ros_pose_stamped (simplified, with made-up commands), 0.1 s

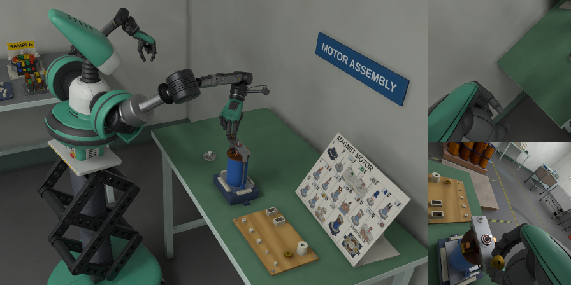R 401 -430 235, -1 0 -100, -87 -49 1, 18, tips 13 27 124, 24 58 125, 6 62 125, -10 43 56, -22 42 50. L 411 184 338, -1 0 -100, -91 42 1, 8, tips 15 -31 124, 15 -63 126, 7 -44 74, -10 -40 66, -22 -39 59. Base. Camera -630 -1512 1161, 55 64 -54, 77 -64 3
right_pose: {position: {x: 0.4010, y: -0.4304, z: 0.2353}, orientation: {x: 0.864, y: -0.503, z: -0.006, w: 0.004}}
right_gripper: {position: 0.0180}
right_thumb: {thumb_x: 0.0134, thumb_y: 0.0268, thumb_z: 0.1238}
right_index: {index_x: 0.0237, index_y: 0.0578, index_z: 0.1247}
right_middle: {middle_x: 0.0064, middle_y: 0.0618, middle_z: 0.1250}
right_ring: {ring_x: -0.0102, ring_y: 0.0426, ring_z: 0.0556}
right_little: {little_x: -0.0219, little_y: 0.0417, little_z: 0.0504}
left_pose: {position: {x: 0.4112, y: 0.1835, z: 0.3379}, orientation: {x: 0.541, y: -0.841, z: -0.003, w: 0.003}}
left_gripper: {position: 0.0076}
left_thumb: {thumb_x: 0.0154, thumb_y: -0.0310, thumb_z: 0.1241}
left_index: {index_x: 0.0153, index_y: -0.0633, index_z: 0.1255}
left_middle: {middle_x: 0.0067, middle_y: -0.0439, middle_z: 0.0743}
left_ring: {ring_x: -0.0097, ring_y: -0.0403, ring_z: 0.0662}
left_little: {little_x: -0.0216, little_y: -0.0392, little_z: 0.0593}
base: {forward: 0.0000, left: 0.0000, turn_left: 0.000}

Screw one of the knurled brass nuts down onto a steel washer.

right_pose: {position: {x: 0.3988, y: -0.4312, z: 0.2356}, orientation: {x: 0.864, y: -0.503, z: -0.007, w: 0.005}}
right_gripper: {position: 0.0192}
right_thumb: {thumb_x: 0.0125, thumb_y: 0.0258, thumb_z: 0.1238}
right_index: {index_x: 0.0237, index_y: 0.0588, index_z: 0.1247}
right_middle: {middle_x: 0.0064, middle_y: 0.0627, middle_z: 0.1249}
right_ring: {ring_x: -0.0103, ring_y: 0.0429, ring_z: 0.0553}
right_little: {little_x: -0.0215, little_y: 0.0417, little_z: 0.0504}
left_pose: {position: {x: 0.4103, y: 0.1831, z: 0.3383}, orientation: {x: 0.541, y: -0.841, z: -0.003, w: 0.003}}
left_gripper: {position: 0.0073}
left_thumb: {thumb_x: 0.0154, thumb_y: -0.0313, thumb_z: 0.1242}
left_index: {index_x: 0.0148, index_y: -0.0624, index_z: 0.1250}
left_ring: {ring_x: -0.0096, ring_y: -0.0403, ring_z: 0.0661}
left_little: {little_x: -0.0212, little_y: -0.0389, little_z: 0.0587}
